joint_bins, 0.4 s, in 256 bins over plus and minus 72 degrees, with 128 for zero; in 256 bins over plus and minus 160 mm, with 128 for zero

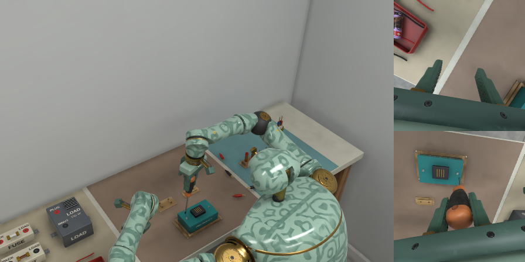R joints 125 6 -87 89 -106 109 38, 454 59 235, 5 9 -99, -20 98 8, 33. L joints 120 68 -100 125 -130 99 38, 490 304 133, 33 5 -94, 17 -98 1, 58. Torso joints 228. Base. Camera -365 853 1373, 56 -56 -61, -70 -72 2

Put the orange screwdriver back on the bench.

117 148 138 147 125 104 108 0 126 110 137 107 148 139 144 135 128 128 128 128
